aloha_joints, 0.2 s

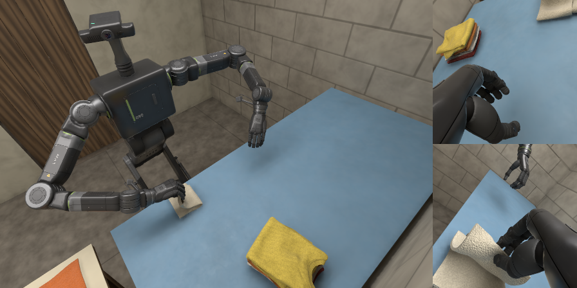R joints 39 55 -61 110 112 -39 -63, 362 -81 886, 5 45 -89, 10 89 45, 4, tips 16 34 125, 22 53 126, 3 52 126, -13 47 122, -28 49 109. L joints 75 82 -87 106 111 -49 -38, 394 333 931, -7 -6 -100, -60 80 0, 46, tips 15 -16 124, 21 -77 125, 4 -78 125, -13 -77 122, -27 -80 109. Torso joints 325. Base. Camera 956 -282 1712, -59 42 -69, 65 75 -9
[1.307, 1.424, -1.514, 1.857, 1.935, -0.863, -0.667, 0.48, 0.015, -0.016, 0.124, 0.021, -0.077, 0.125, 0.004, -0.078, 0.125, -0.013, -0.077, 0.122, -0.027, -0.080, 0.109, 0.686, 0.955, -1.067, 1.924, 1.957, -0.681, -1.100, 0.04, 0.016, 0.034, 0.125, 0.022, 0.053, 0.126, 0.003, 0.052, 0.126, -0.013, 0.047, 0.122, -0.028, 0.049, 0.109, 0.325, 0.000, 0.000, 0.000]

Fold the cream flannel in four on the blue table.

[1.308, 1.424, -1.514, 1.857, 1.934, -0.863, -0.666, 0.48, 0.015, -0.016, 0.125, 0.021, -0.077, 0.125, 0.004, -0.078, 0.125, -0.013, -0.078, 0.122, -0.028, -0.080, 0.109, 0.612, 0.957, -1.021, 1.885, 2.041, -0.691, -1.233, 0.00, 0.017, 0.054, 0.118, 0.020, 0.038, 0.121, 0.004, 0.046, 0.123, -0.013, 0.047, 0.121, -0.028, 0.049, 0.109, 0.325, 0.000, 0.000, 0.000]
